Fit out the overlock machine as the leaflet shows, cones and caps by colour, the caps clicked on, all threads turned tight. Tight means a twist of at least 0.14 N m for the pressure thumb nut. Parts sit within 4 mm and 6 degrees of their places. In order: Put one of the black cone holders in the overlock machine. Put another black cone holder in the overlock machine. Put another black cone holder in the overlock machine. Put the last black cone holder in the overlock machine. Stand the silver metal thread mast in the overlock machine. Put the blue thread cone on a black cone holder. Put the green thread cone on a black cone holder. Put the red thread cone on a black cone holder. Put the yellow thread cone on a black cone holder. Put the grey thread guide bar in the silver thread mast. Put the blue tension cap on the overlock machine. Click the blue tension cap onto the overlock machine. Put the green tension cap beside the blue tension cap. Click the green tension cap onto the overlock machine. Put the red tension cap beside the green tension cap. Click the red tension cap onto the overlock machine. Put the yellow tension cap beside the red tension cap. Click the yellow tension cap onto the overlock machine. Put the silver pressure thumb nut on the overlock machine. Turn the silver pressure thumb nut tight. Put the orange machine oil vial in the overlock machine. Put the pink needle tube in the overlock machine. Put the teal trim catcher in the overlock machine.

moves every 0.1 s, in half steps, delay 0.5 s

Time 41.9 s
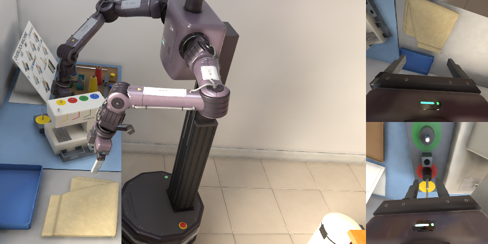C537 R397795625482598488559500419043e444689687 L461743494474597503527510404110e552662491

R511536601499526506500e534506555
R512536597496526507500e534504549
R510536595496526507500e533508543
R511532583499522506500e527506533
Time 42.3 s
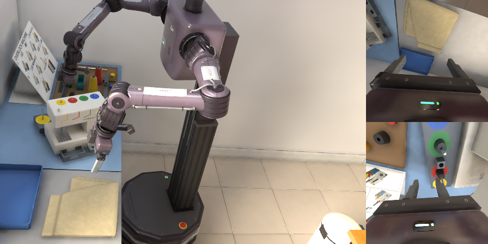C537 R399790645476596489542500409047e450683708 L461743494474597503527510404110e552662491

R509524568499518504500
R505516547499514504500
R503512531500508502500
R503504515500504502500
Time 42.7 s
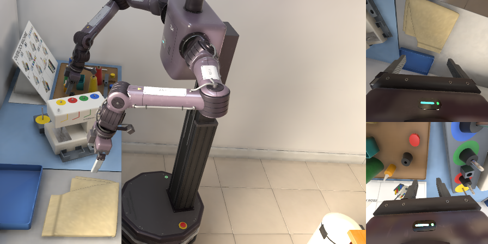C537 R402797665470595492525500403047e456684718 L461743494474597503527510404110e552662491

hold
hold
R502500500
R502502500
